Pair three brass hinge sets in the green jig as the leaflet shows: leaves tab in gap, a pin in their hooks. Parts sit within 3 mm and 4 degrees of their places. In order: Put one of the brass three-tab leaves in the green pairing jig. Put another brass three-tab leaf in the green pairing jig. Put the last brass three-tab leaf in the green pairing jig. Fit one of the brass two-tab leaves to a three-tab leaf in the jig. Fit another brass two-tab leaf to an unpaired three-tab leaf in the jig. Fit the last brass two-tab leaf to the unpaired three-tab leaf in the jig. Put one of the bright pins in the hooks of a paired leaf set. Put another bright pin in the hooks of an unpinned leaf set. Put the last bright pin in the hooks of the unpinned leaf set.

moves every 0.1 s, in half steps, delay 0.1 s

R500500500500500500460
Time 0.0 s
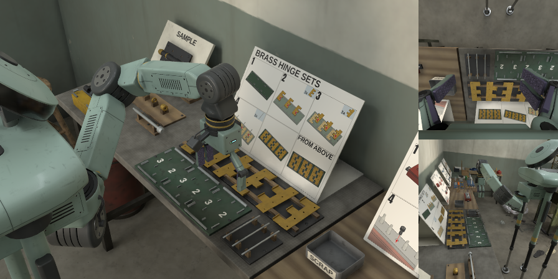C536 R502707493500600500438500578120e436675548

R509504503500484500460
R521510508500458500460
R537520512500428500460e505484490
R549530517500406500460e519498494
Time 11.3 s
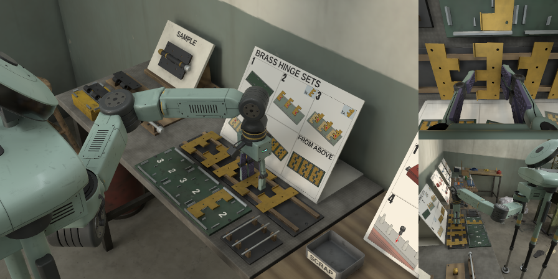C536 R523751542500600500441500581051e435701557

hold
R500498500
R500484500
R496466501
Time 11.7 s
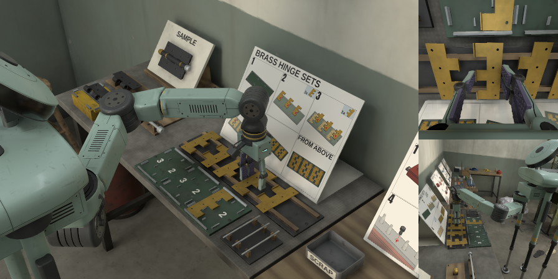C536 R523750542500600500441500581051e435700557

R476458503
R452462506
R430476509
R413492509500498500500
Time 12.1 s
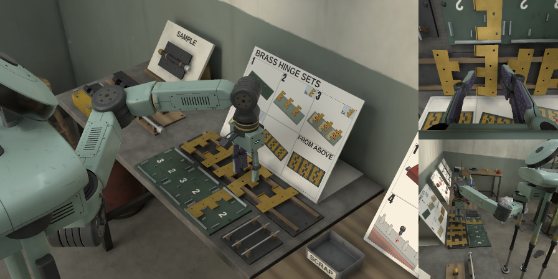C536 R515742543501600500441500581052e426697557

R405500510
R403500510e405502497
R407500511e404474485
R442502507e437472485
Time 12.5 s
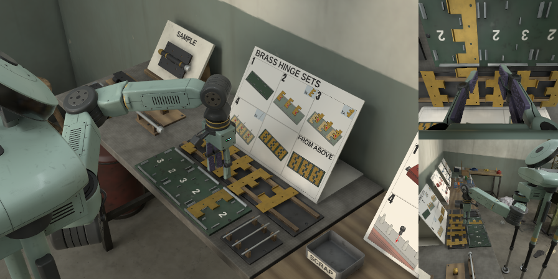C536 R495742545501600500440500580043e406696557

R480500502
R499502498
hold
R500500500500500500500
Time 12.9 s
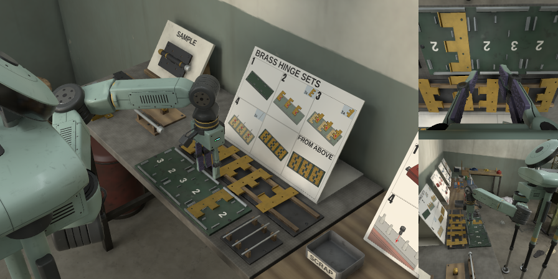C536 R493743545500600500441500580043e403694556

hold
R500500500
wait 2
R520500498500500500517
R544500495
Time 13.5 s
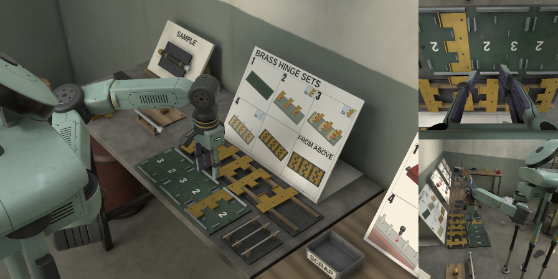C536 R494742545501600500440500580043e405694556

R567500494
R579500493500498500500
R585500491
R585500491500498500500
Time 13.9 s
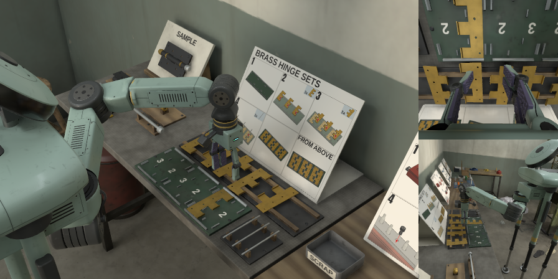C536 R509743544500600500440500580060e420693557

R571502493
R546504494
R524510497
R508518500
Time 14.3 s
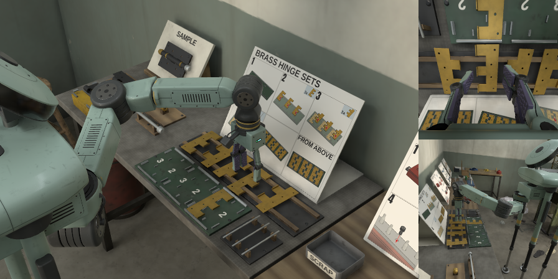C536 R520743543500600500439500580060e431693556

R500520500
R498512501
R500504500
hold
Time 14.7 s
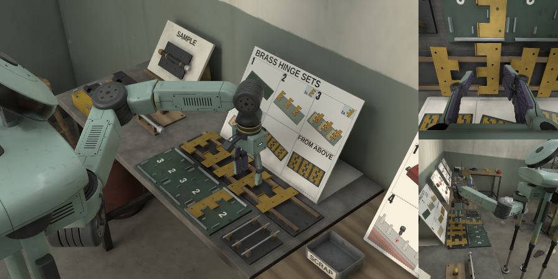C536 R520746543500600500439500580060e431695556

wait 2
R501506502
R501512502
R500518500
R500518500
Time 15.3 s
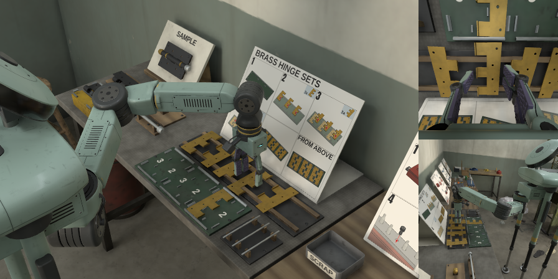C536 R520748543500600500440500580060e431696557

R498516501
R498512501
hold
R500502500
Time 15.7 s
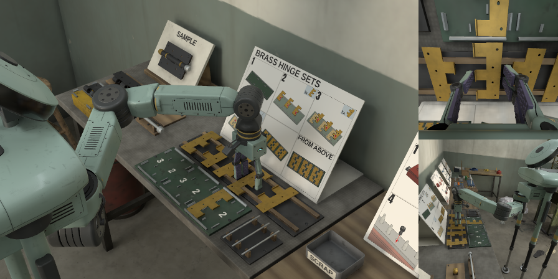C536 R520751543500600500439500580060e431697557

hold
hold
R500500500501500502483
hold
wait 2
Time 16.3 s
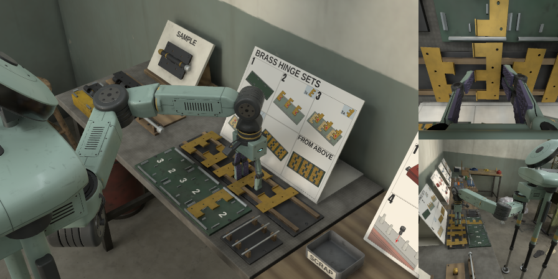C536 R520751543499600500439500580052e431697557

hold
hold
R500490500
R500474500
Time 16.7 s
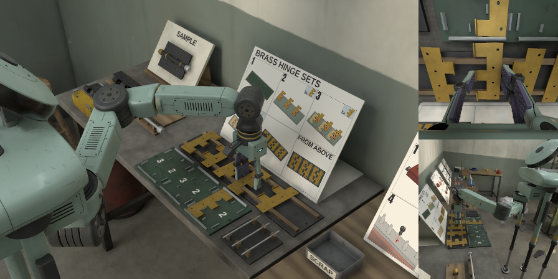C536 R520751543499600500439500580051e431697557

R485460500
R461458503
R430470509
R403484510
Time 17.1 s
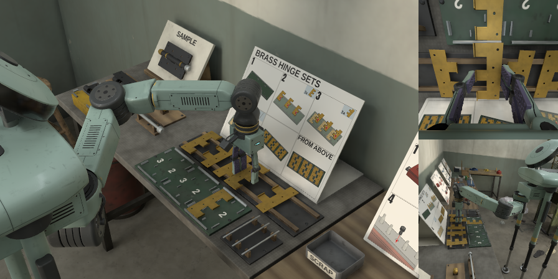C536 R515743543500600500440499580051e424693557

R393496511
R386500511
R388500511
R395500511
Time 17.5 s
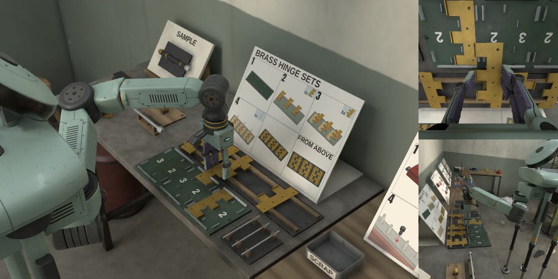C536 R493742545500600500439500580051e401695555

R407504509
R427508507
R454516506
R480526504
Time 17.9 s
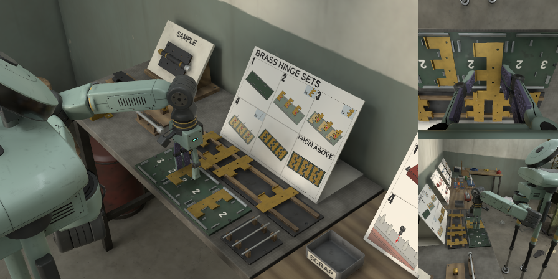C536 R475743547500600500439500580051e386698551

R496530501
R502524499
R500514500
R500506500
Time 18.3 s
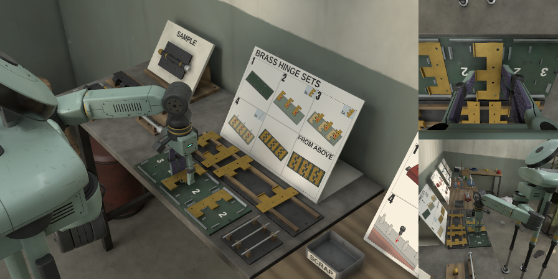C536 R474749547499600500440500580051e385700552

hold
hold
R500504500
R500508500
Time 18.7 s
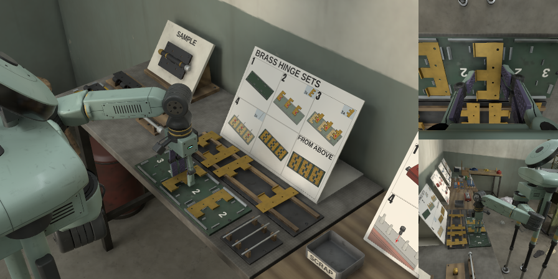C536 R474750547499600500439500580051e385700552

R500512500
R500510500
R500506500
hold
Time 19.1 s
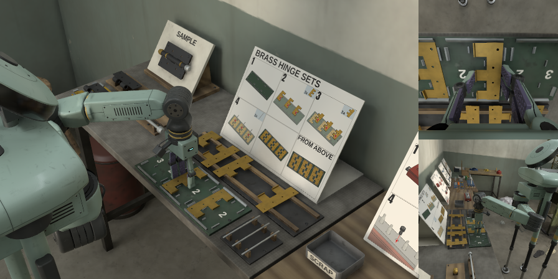C536 R474752547499600500439500580051e385701552

hold
hold
R500500500502500499510
R500500500502500499509
hold
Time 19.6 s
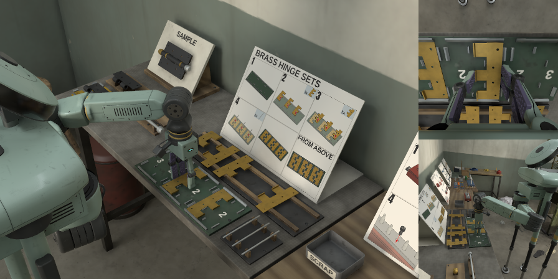C536 R474752547500600501440499580056e385701552

hold
hold
hold
R500482500
R501464504
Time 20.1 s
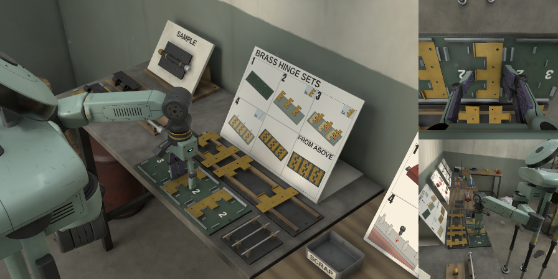C536 R474752547500600501439499580060e385701552

R506454525
R514460552498498501500
R521474584e525488507
R526490601500498500500e530494510
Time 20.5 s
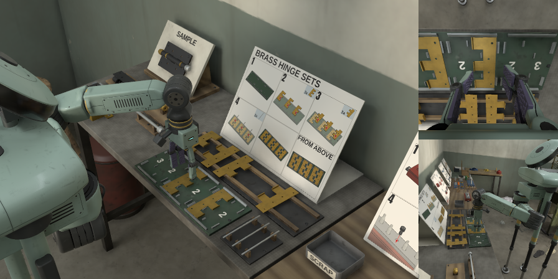C536 R476743554500600500439500579060e388697552

R528500608502498499500
R528502607502496499500
R528502607
R526502601502498499500
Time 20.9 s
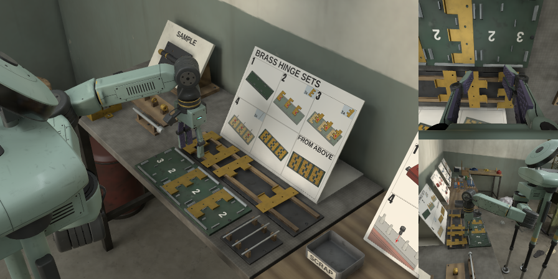C536 R481742576500600499437500578060e397698555

R520502582502498499500
R515506558
R509514531
R503520511
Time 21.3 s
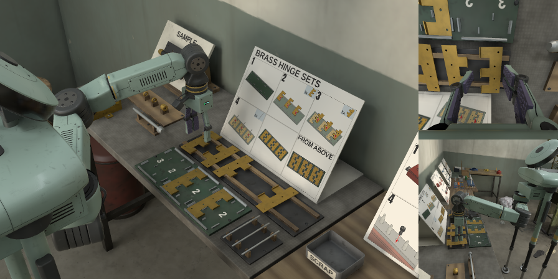C536 R485743591500600499437500577060e404699557

R501518502
R500512500
R500506500
hold
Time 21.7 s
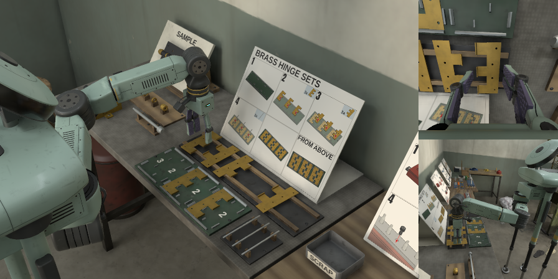C536 R486746592500600500437500577060e404700557

hold
hold
R499512498
R499524498
R500524500
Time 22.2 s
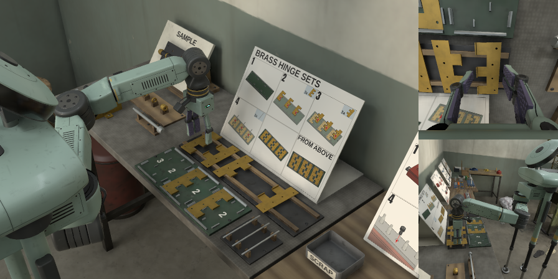C536 R485748592500600500437500577060e403701557

R500516500
hold
hold
hold
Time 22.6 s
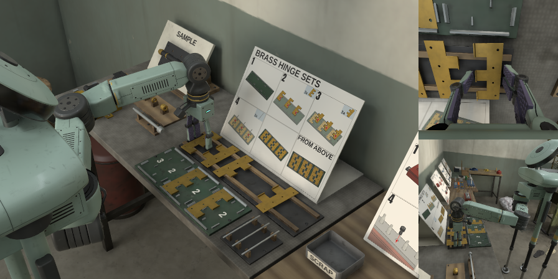C536 R485751592500600500437500577060e403702557

R500500500500500500482
hold
hold
hold
hold
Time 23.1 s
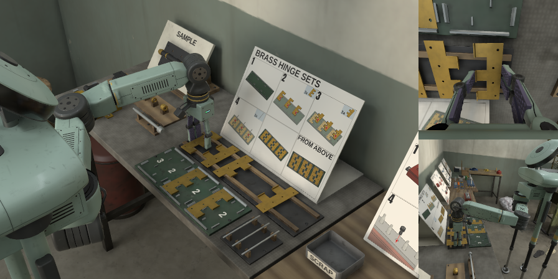C536 R485751592500600500437500577051e403702557

hold
R500496500
R500482500
R498466499
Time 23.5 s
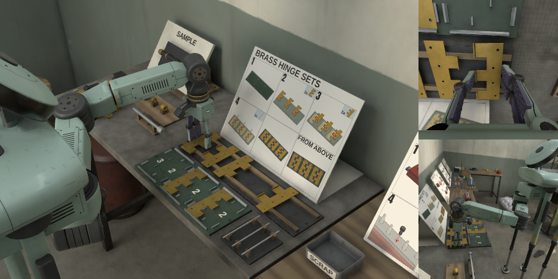C536 R485750592500600500437500577051e403702557

R479458485
R453462468500502500500
R427476451
R413490440500504500500
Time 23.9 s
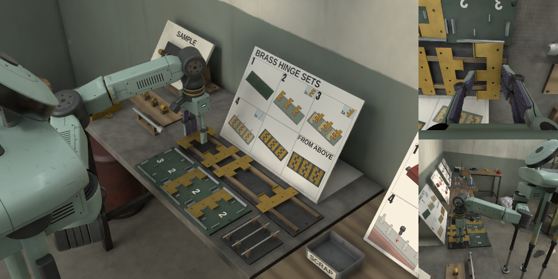C536 R479743587500600501437499578051e394698554

R405500435498504501500
R410502435
R428506448496502501500
R447512464
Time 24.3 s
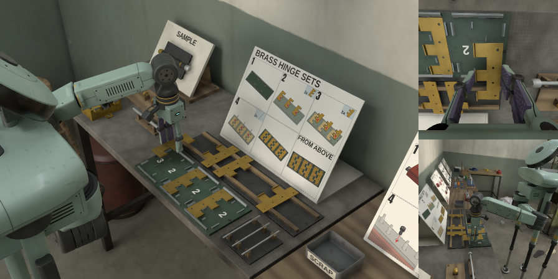C536 R461743575500600501439499579051e375700547

R473520481498502501500
R489528493
R500526500
R500520500
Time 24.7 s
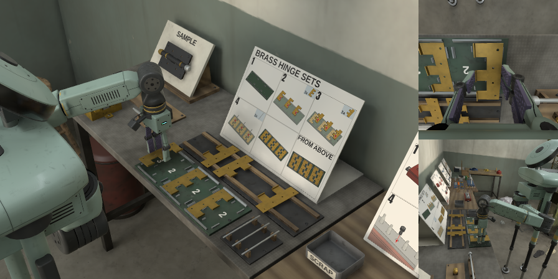C536 R456747571500600500440500580051e371703545

R500510500
hold
hold
hold
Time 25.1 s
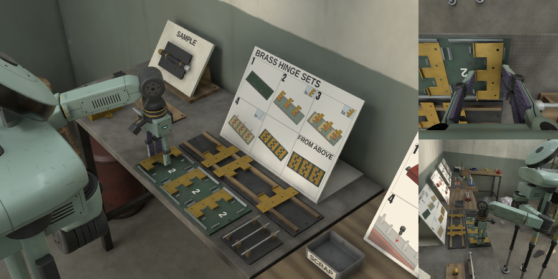C536 R456749571500600500440500580051e371703545

R500504500
R500508500
R500510500
R500510500
hold
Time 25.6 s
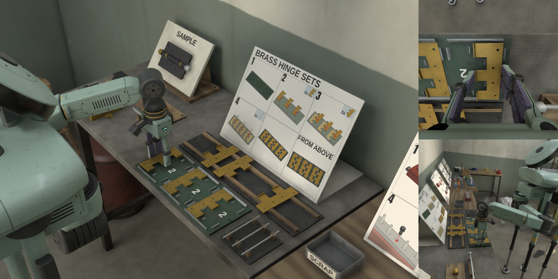C536 R456751571500600500440500580051e371704545

hold
R498500501
hold
R500500500
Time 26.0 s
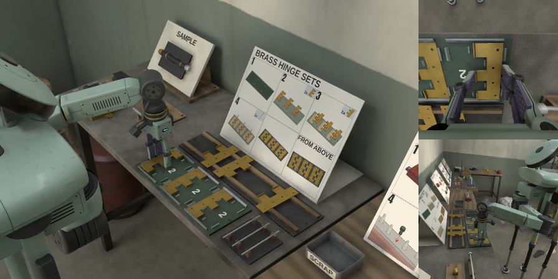C536 R456751571500600500440500580051e370705545

hold
R500500500500500500510
R500500500500500500506
hold
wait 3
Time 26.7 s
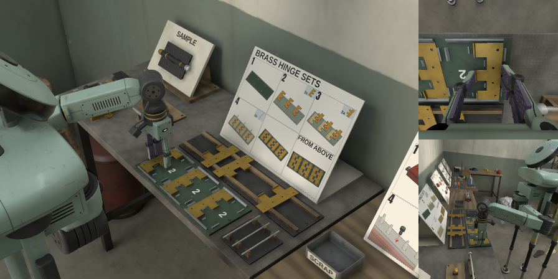C536 R456751571500600500440500580055e370705545

hold
hold
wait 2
R500482500
R504466499
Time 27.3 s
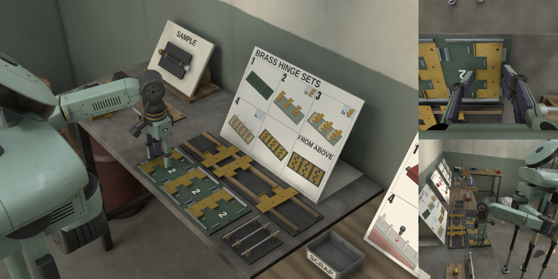C536 R456750571500600500440500580057e370704545

R525456494
R552460491
R579476487
R595492482500502500500
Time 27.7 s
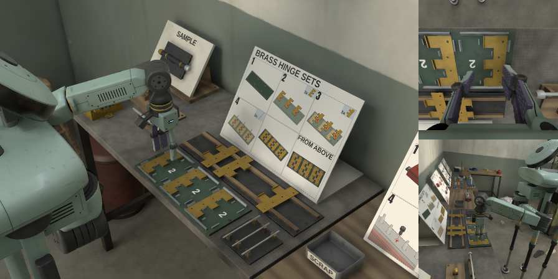C536 R465743570500600500440500580057e379699549

R602500480
R604500479500502500500
R602500480500502500500
R604500479
